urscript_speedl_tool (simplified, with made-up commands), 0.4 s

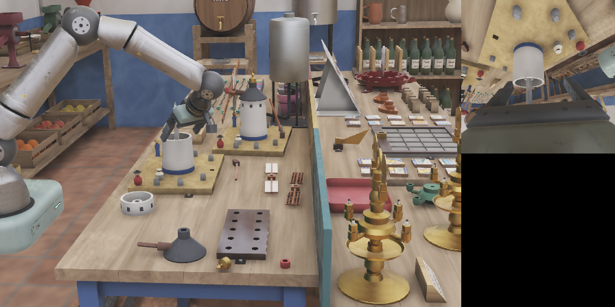R -160 490 1730, -43 73 53, -77 0 -64, 105. Base. Camera 647, -1 31 95, 100 3 0

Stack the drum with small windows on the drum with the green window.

speedl(in_tool([0.119, 0.202, -0.027, 0.00, 0.00, 0.00]), a=5)
rq_move(0)
set_base([0.000, 0.000, 0.000])
